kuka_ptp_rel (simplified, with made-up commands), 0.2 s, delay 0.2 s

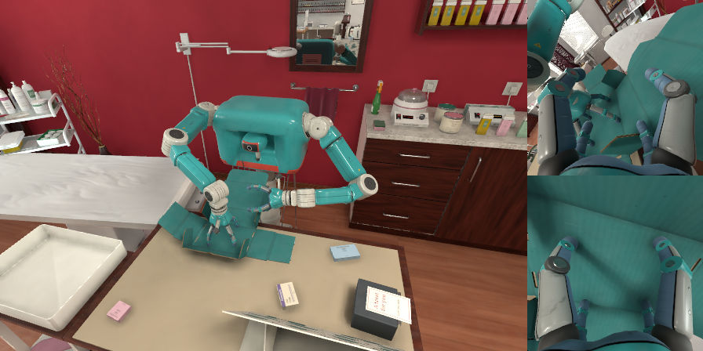R joints 94 18 -96 69 -79 69 5, 492 -10 21, 0 0 -100, -46 -89 0, 126, tips 0 -70 123, 70 0 123, 0 69 123, -70 0 123. L joints 22 48 -31 120 -70 43 -141, 362 79 124, 6 -98 -19, -99 -8 11, 106, tips 0 60 123, 59 0 124, 0 -60 123, -58 0 124. Torso joints 398. Base. Camera 1163 422 817, -78 -29 -56, -32 95 -4

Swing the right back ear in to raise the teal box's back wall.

R: GRIP(111.1)
L: GRIP(106.6)
L: SET_ring({ring_x -1.3, ring_y 0.0, ring_z -0.8})
